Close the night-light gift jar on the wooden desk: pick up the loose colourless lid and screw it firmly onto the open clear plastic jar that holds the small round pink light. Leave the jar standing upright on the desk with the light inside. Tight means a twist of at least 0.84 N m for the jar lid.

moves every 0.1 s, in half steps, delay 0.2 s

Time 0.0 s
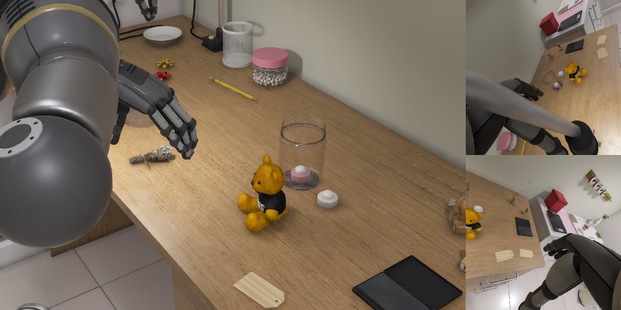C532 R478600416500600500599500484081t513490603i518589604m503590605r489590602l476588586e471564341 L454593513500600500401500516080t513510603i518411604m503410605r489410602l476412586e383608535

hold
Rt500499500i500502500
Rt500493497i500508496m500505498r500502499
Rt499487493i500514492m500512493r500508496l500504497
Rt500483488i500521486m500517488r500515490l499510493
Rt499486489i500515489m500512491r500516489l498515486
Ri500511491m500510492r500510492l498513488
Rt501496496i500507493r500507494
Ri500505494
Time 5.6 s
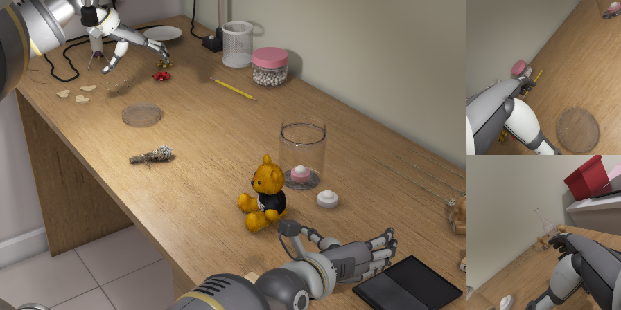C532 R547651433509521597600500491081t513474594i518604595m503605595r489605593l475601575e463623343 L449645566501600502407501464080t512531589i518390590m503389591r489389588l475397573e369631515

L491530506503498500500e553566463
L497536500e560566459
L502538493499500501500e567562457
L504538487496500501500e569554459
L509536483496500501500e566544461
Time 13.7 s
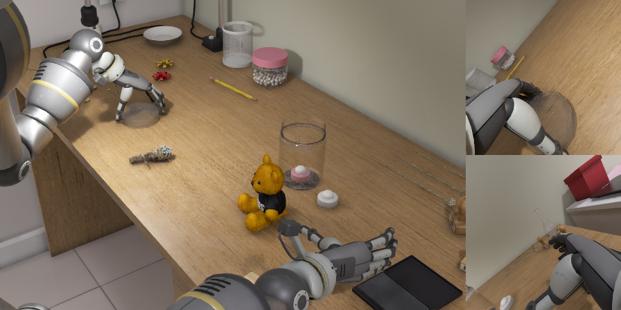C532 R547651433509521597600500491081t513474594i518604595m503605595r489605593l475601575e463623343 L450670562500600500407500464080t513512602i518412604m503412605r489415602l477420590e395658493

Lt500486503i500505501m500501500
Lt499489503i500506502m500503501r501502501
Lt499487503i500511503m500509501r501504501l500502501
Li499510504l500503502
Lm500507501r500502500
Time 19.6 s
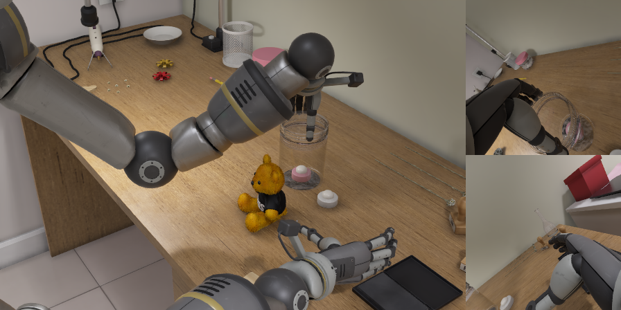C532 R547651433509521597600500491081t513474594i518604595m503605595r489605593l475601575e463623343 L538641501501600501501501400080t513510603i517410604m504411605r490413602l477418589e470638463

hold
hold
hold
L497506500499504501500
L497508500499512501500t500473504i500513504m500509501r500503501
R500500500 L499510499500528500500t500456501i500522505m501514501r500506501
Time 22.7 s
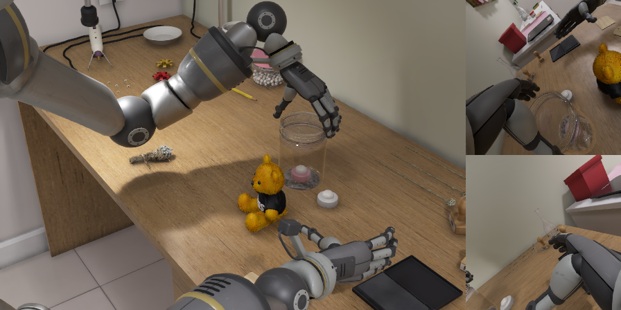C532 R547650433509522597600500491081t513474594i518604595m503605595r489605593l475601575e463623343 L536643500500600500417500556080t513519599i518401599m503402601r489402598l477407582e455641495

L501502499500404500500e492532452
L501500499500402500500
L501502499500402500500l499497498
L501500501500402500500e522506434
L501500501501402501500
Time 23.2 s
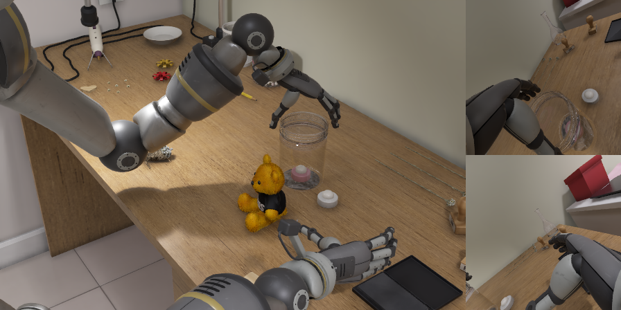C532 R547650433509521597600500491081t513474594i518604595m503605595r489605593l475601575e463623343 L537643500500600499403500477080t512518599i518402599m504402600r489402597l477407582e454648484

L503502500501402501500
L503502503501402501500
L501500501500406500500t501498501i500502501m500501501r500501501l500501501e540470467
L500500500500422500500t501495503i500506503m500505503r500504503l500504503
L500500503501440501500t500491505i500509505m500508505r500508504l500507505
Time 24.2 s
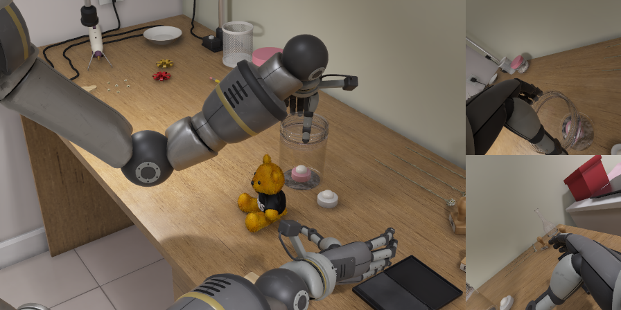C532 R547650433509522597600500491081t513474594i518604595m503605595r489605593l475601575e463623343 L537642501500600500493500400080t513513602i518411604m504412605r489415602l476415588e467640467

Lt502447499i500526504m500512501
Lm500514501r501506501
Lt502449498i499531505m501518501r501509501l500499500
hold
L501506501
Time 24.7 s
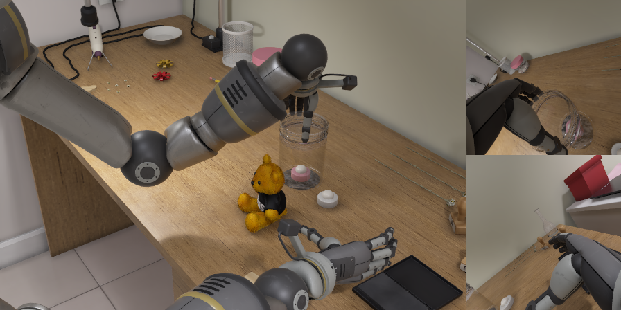C532 R547650433509521597600500491081t513474594i518604595m503605595r489605593l475601575e463622343 L537642501500600500492500400080t513508604i518410604m503411605r489415602l477417589e468640467

L500512500500504500500
L500514500500516500500
L501516499501534501500
L501516499500552503500t500447498i498530504m501516500l500501500
L501516499500574503500
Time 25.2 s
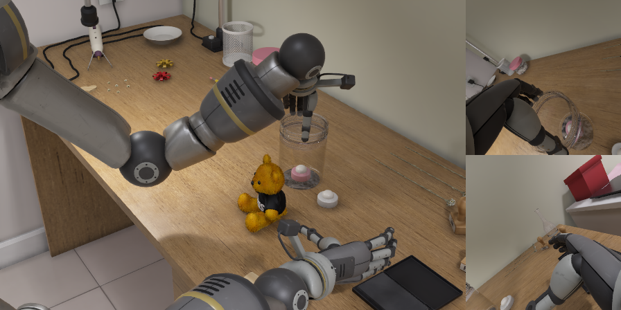C532 R547650433509521597600500491081t513474594i518604595m503605595r489605593l475601575e463622343 L537642501501600500485500401080t514510603i518410604m503412606r489416602l477417588e466641468

L500516500501588501500
L499516499501594501500e454528550
L500516497500596500500t499447498i499529504e458520555
L500516497500596500500
L499516499501596501500
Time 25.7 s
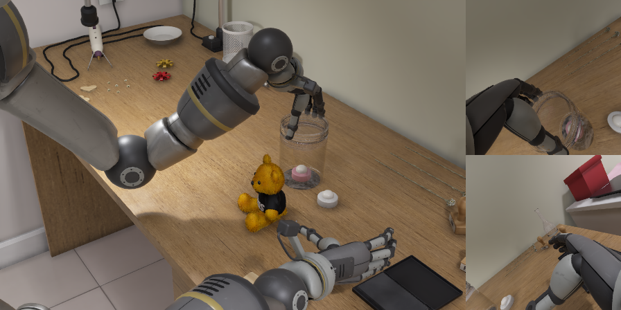C532 R547651433509521597600500491081t513474594i518604595m503605595r489605593l475601575e463623343 L537642501501600500424500435080t513510603i518410604m503412605r489416602l477418588e456647479

L499516499501596501500
L499516499499596501500
L499516499499594501500
L499516501500586500500
L499516501500564500500t499448498r502508501
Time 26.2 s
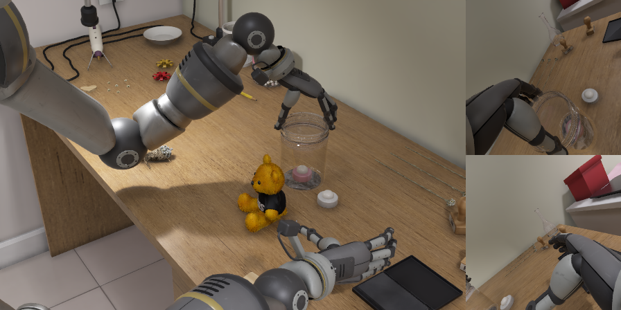C532 R547650433509521597600500491081t513474594i518604595m503605595r489605593l475601575e463623343 L537642500500600500401500515080t512510603i518410604m503412605r489416602l477418588e453644493

L500516500500542500500e507488510
L500516500499534501500
L500516500499532501500
L499516501500532500500
L499516501500530500500
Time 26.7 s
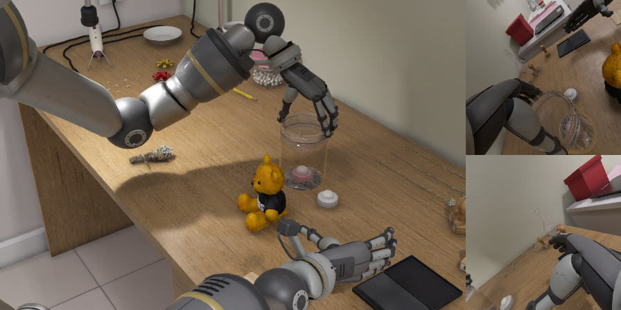C532 R547650433509521597600500491081t513474594i518604595m503605595r489605593l475601575e463623343 L537643500500600500419500558080t512510603i518410604m503412605r489416602l477418588e456638497

L500516500499526501500
L500516500499522501500
L500516500500520500500
L500516500500518500500
L500516500499518501500
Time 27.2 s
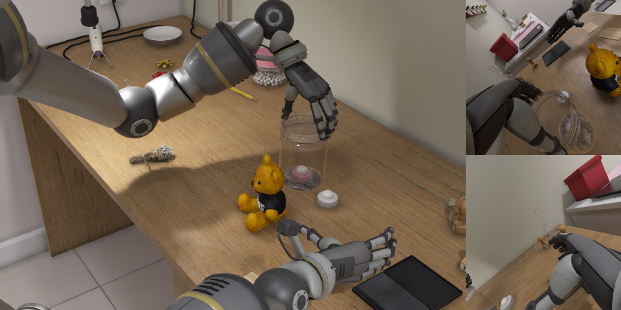C532 R547650433509521597600500491081t513474594i518604595m503605595r489605593l475601575e463623343 L537643500500600500434500575080t511510603i518410604m503412605r489416602l477418588e458635500

L500516500499516501500e498494510
L500514500e494498511
Le493500507
L500512500
L500510500
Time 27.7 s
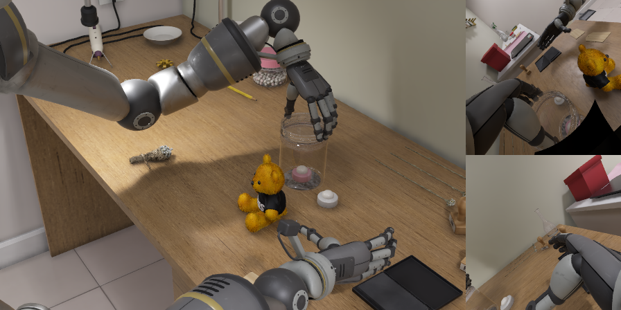C532 R547650433509521597600500491081t513474594i518604595m503605595r489605593l475601575e463623343 L537643500500600500443500582080t511510603i518410604m503412605r489416602l477418588e459632502

hold
L500510500
hold
Lt501449498r501509501
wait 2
L506496500e501492507
L516484502e510478516
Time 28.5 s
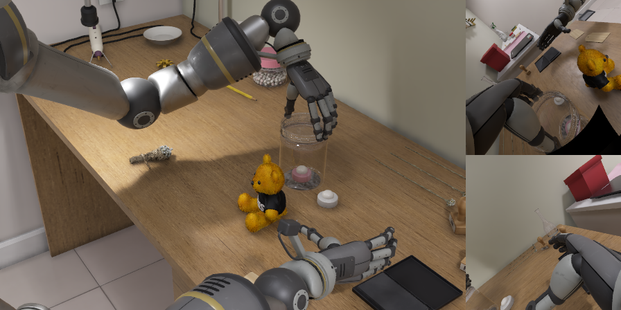C532 R547650433509521597600500491081t513474594i518604595m503605595r489605593l475601575e463622343 L536642500500600500443500582080t511510603i518410604m503412605r489416602l477418588e459632502

L541480505t502449498i498528504e527458513
L565486507
L582494501
L592500492
L590500472
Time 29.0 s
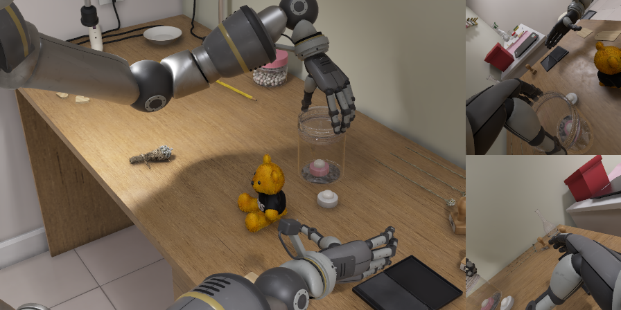C532 R547650433509522597600500491081t513474594i518604595m503605595r489605593l475601575e463623343 L549639501500600499443500582080t511509603i518411604m503412605r489416602l477418588e468620502

L580500453
L563500433
L547500419
L521502410t503450498
L497502408
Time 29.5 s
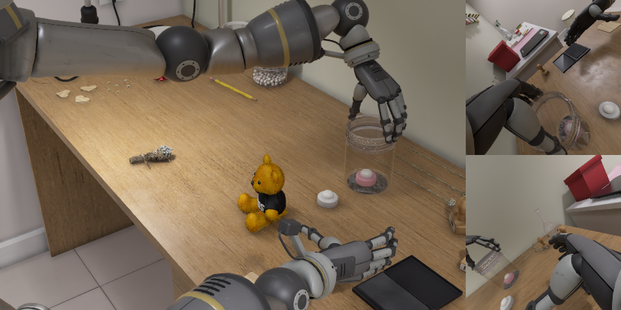C532 R547650433509522597600500491081t513474594i518604595m503605595r489605593l475601575e463623343 L568639488500600499443500582080t511509603i518411604m503412605r489416602l477418588e483602488

L473504412
L459502414
L448502420
L443500430
L444500440
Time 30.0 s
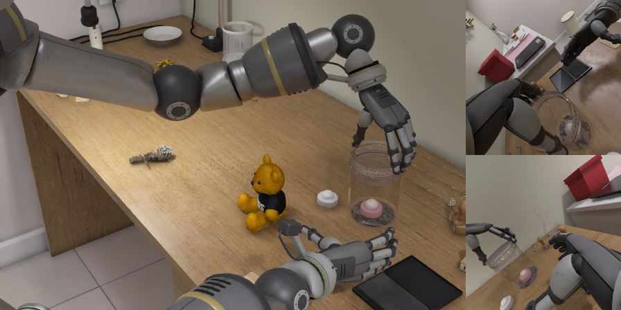C532 R547650433509521597600500491081t513474594i518604595m503605595r489605593l475601575e463623343 L561639465500600500443500582080t513509604i518411604m503412605r489416602l477418588e477621483

L450502448t500450498
L458506457
L468512467
L481516480
L490516490
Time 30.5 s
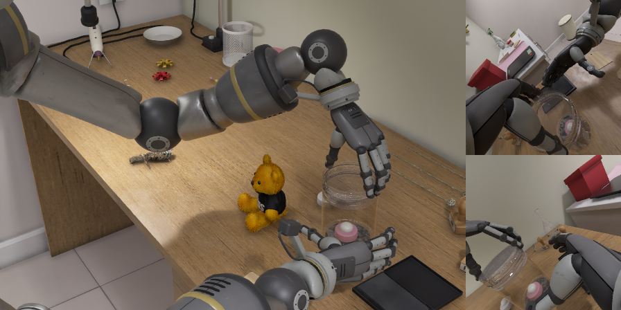C532 R547650433509522597600500491081t513474594i518604595m503605595r489605593l475601575e463623343 L549640452500600500443500582080t513509604i518411604m503412605r489416602l477418588e470633481

L497510497
hold
Lt499450498r501509501
hold
L500500500
hold
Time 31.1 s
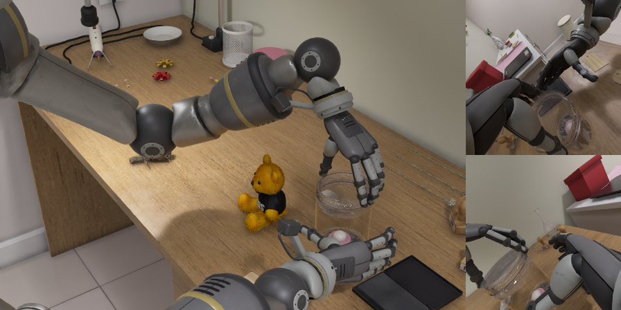C532 R547651433509522597600500491081t513474594i518604595m503605595r489605593l475601575e463623343 L548642450500600500443500582080t512509603i518411604m503412605r489416602l477418588e469635481

hold
hold
R501504510t500498499i500499501m500499501r500499501l501499501 L500504500t501458501i498523504m501515501r501508501l500501501
R504510521t500502502i500497502m500497502r500498502l501498502 L501506499t500483504i499509503m501506501r501503501l500500501
R505512531t500502501m500499500 L501506499500498500500t500501500i501500500m500499500r500499500
R505512534t500513507i500491504m500496502 L501506499500496500500i500499500l500499499
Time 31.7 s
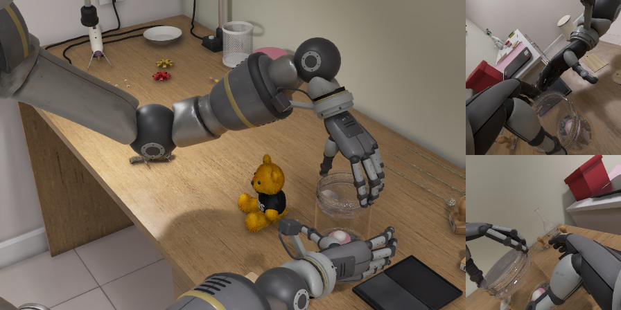C532 R547651435508521597600500491081t513474594i518603596m503604596r489604594l476600576e463623346 L548642450500600500443500582080t511510603i518410604m503412605r489416602l476418589e469635481

R504512535t500501501i500499500m500499501r500499500 L501504499500496500500t500499500r500499500l500500499
R504510535t500501501i500499501r500498501l500499501 L501502499500496500500t500499500i499500499m500499499r500499500l500497498
R504510533t500511504i500493503m500496501 L501500499500494500500t500500499i500498498m500497498r500498500l500495497
R502508528t500498499i500500501m500498502r500497502l500497502 L500502497500488500500t500499500i500499499m500499500r500499500l499495497
R502506523t500499500i500502499m500500501l500498502 L501504499500472500500t500502498i500496496m500496498r500496500l499495497
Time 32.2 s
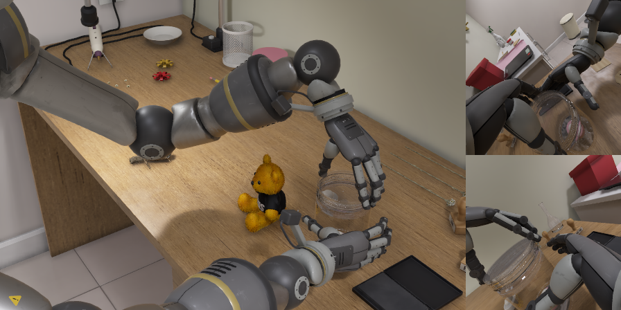C532 R548654444508521597600500491081t513482598i518597599m503601598r489602595l476599577e464624355 L548643450500600500440500580080t511513602i518409603m503409604r489414602l477419589e469635480

R503506520t500502501i499500500m500500501 L501506499500454500500t502505497i500490493m500494497r500491497l499491495
R503506514t500498499i500501500 L501504499500432500500t500505497i500493493r500490495l499487492
R500502511t500502501i500499501m500498501r500498502l500497502 L501502499500416500500t501503499i500497498r501493496
R501500504t500515505i500492503m500494502r500494504l500494504 L501498499500408500500t503502500i500501502l500495496
Rt500501501i500498502m500497502r500497502l500498502 L501500499500406500500t503501500
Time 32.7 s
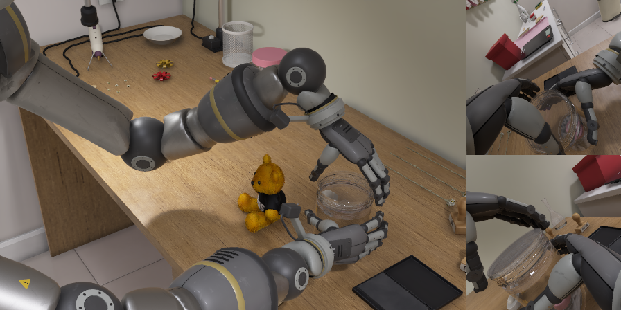C532 R549655449509521597600500491081t513482599i518598599m503599600r490599597l476596580e465624361 L549644450500600500409500542080t512518599i518401597m503403601r489403598l476407582e464641477

Rt500500501i500497503m500496504r500496502l500497502 L501500499500404500500t499500500l500499499
Rt500490496i500496503m500494504r500494502l500495504 L500500500501404501500t496499500e511496456
Ri500491504m500490503r500491502l501492505 L501498501501406501500t499500500e523480478
Ri500489502m500489501r500489502l501492505 L503500503501408499500t501497501i500504502m500502501r500501501l500502502e529474475
Ri500489502m500489501r500490501l501492504 L503500503501422499500t501494503i500507504m500506503r500505503l500505504
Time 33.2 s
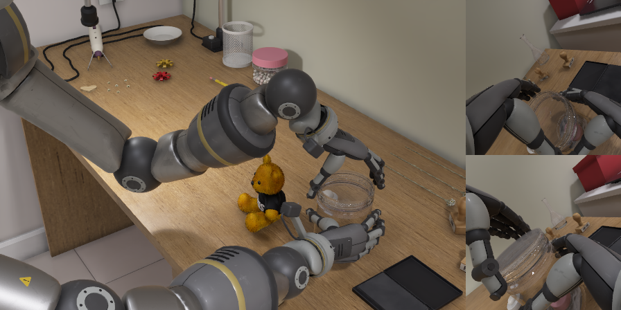C532 R549655449509521597600500491081t512482600i517590604m503590605r490590601l476588586e465624361 L549643449500600500409499458080t511518599i518402600m503402601r490402598l476405580e466642466

Ri500493500m500494500r500494500 L501500499500442500500t501491504i500509505m500509504r500508504l500508506
Ri500495500m500495500r500495500l500498501 L501500499500468500500t500490504i500511504m500511503r500510503l500509506
Rt500502501i501500500m500499500r500495500l500499501 Lt500493502i500511502m500511501r500511502l500509505
Rt500520506i500491501m500495500l500496502 Lt500502499i499500500m500511500r500510501l501508504
Rt501537507i500482501m500491500 Lt501484503i499507502m500505501r500503501l500502501
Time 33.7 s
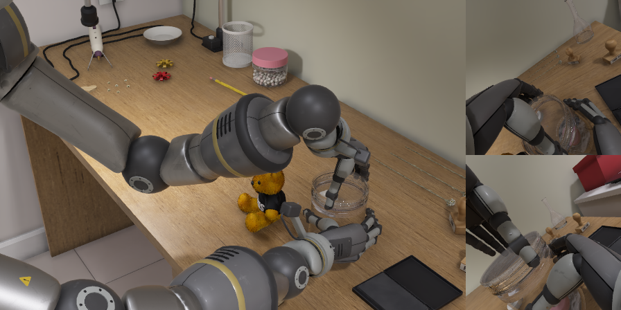C532 R549655449509522597600500491081t512480598i518579605m503579605r490578602l477581589e465624361 L549643450501600500437500422080t512512602i518413605m503413605r490414602l476416588e470638459

Rt502547503i499475499m500487499r500493500 Lt502464503i499515503m500508501r500504501
Ri499474499m500486499 Lt502450498i499526503m500514501r500506501
Rt501545500i499471497m500483498r500491500l500498501 Lt502454498i499527503m500517501
Ri499470497m500482498 L497508500499510501500m500518500r500509501
Rt501543500 L496514499499522501500t500456497
